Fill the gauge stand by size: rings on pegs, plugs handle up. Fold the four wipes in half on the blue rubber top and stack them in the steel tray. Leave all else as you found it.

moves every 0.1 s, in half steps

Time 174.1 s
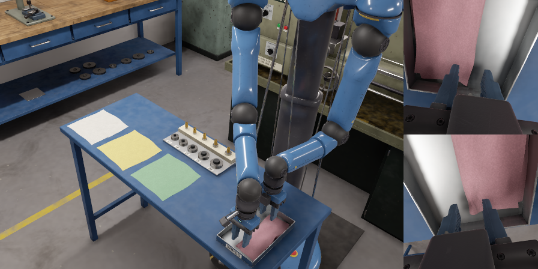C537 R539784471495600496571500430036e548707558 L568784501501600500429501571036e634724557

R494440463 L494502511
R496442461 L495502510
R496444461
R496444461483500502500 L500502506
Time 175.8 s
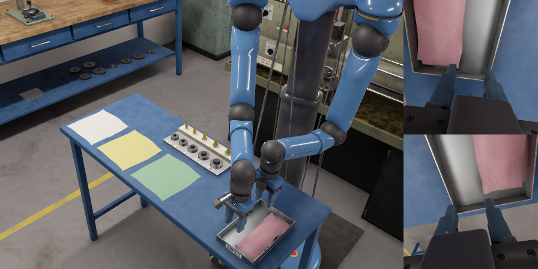C537 R533769476496600496566500425044e545712565 L563770505500600500434500575044e631724556

R469470516493530498500 L497494497500530500500
R470476521493532498500 L498496494500532500500
R470482523493532498500 L496500495500532500500
R470486526494532500500 L493502495500532500500
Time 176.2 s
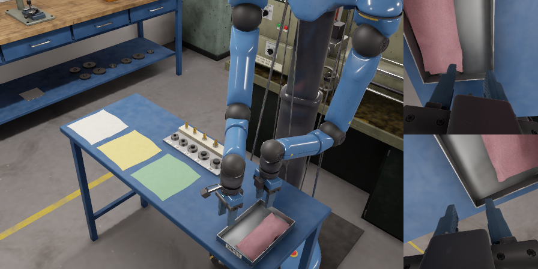C537 R526768483497600496546498411044e543714571 L562768503500600500454500589044e630723555

R470490529496532498500 L490502495500532500500
R472492529496532498500 L488502495498532501500
R474494531497532500500 L486504493498532501500
R474496534497532500500 L483504493499532498500
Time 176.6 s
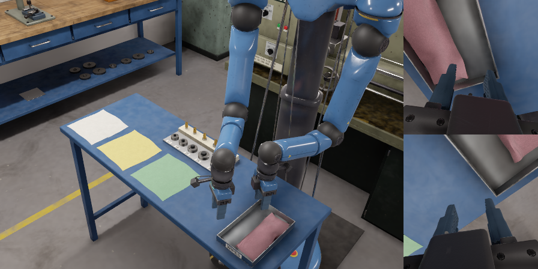C537 R520769490498600497523498403044e541717576 L560769501500600500478500597044e628723553

R475496535497532500500 L483504493499532498500
R478498535499530498500 L482504495500532500500
R479500537502530499500 L479504494500530500500
R480502538502532499500 L478502493500530500500
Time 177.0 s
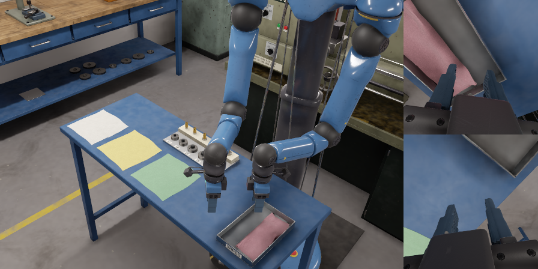C537 R514769498498600498498498400044e540719582 L555769498500600500502500600044e623721550

R481502536500532500500 L478502493500532500500
R485502537500532500500 L476502494498532501500
R486502536500532500500 L476504494498532501500
R488504537502532499500 L473504494500532500500
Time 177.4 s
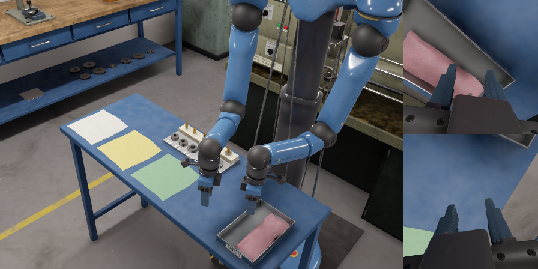C537 R510769506499600499473498404044e540721588 L550770496500600499527501596044e619720547

R488504537502532499500 L472502495500532500500
R491506535502528499500 L472502495500528500500
R492506528502524499500 L477502498500524500500
R496504520500516500500 L484502500498518501500
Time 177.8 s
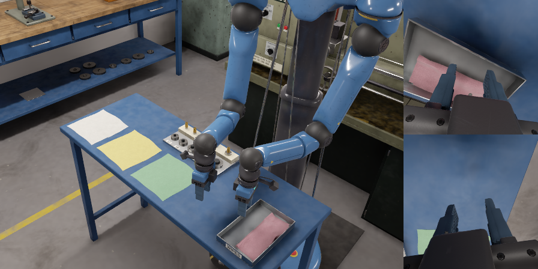C537 R507770513500600500453500412044e541723593 L544770494500600500547500588044e614717545

R501502513500510500500 L491502502498510501500
L496500501
R501502504
L503502503500500500500
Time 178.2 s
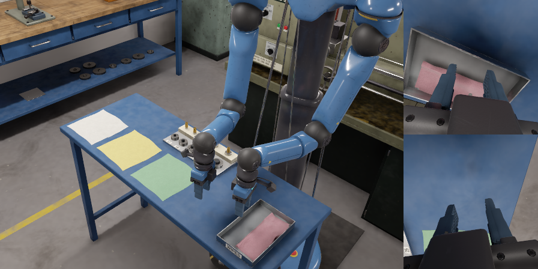C537 R507770514500600500449500414044e541723594 L542770494500600500551501586044e613717544

L501502504
hold
R503500503
B500497498
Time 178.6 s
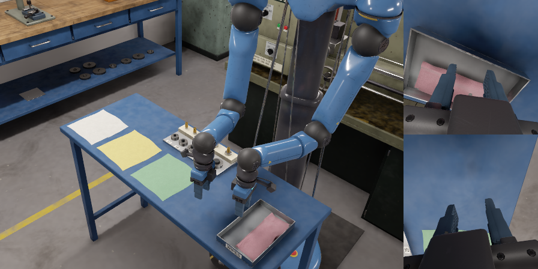C537 R507770514500600500449500414044e541723594 L542770494500600500551500586044e613717544

B498489490
B496478480
B493468471
B492460464
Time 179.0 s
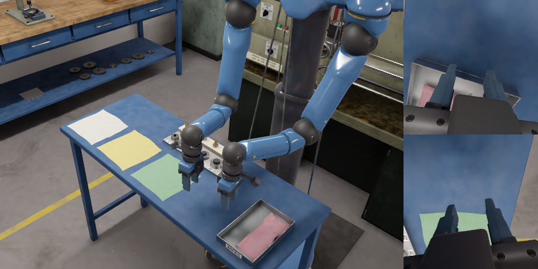C537 R493770527499600501443500418044e533723603 L527770504499600500557500582044e602717549

B490455459
B490453458
B490455459
B492460462
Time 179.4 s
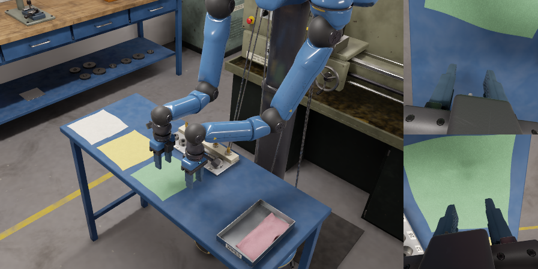C537 R466770558500600500433500426044e517723626 L496770531500600500567500574044e579717564

B493467468
B495476477
B497486487
hold
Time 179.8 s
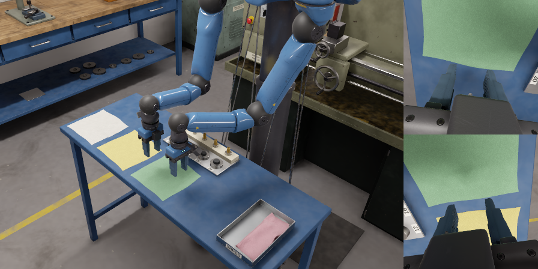C537 R455770573500600500428500430044e509723640 L484770544500600499572500570044e566717573

hold
hold
R504502499
hold
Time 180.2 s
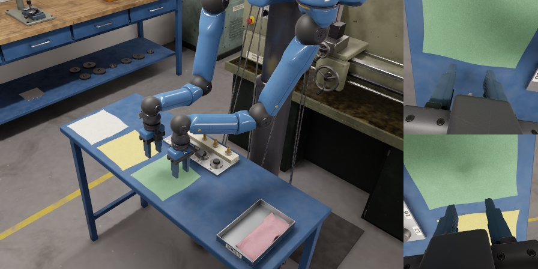C537 R457770571500600500429500430044e510723639 L486770542499600500572500570044e567717573

hold
hold
hold
hold
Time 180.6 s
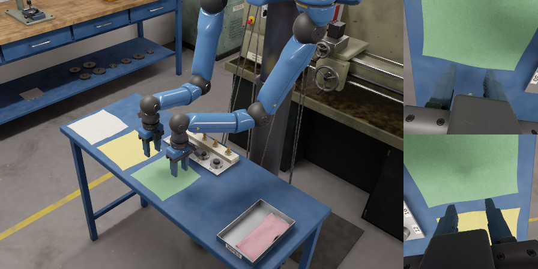C537 R456770572500600500428500430044e509723640 L485770543500600500572500570044e566717573

hold
R503504503 L504504502
R502510506 L502510506
R501520507 L501520507
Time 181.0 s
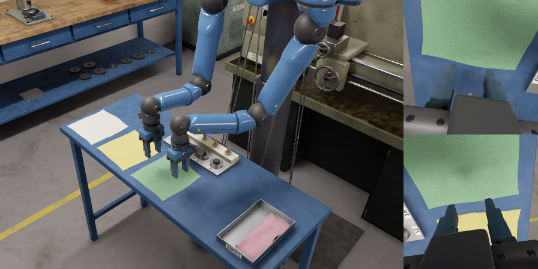C537 R456771572500600500429500430044e510723640 L485772543500600500572500570044e567717573

R501530504 L500526506
R501536504 L498532504
R501540504 L497534503
R502538506 L497532503500500503500
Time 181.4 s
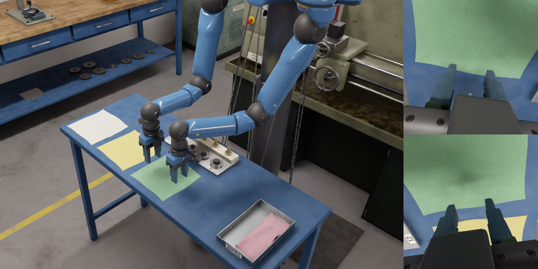C537 R456779572500600500428500430044e510723641 L485779543500600500572500570044e566716573

R502534506 L497528503
R501526504 L497518503
R503518503 L495508504
R503514503 L494504502
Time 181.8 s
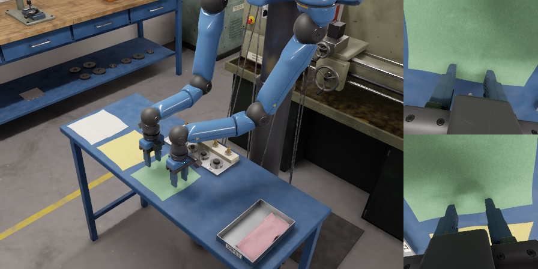C537 R456784573500600500428500430044e510723641 L485784543500600500572500570044e565716573

R503512503 L494500500498500504500
R501510502 L494498500
R504510502 L494498500
R504510502 L493498501
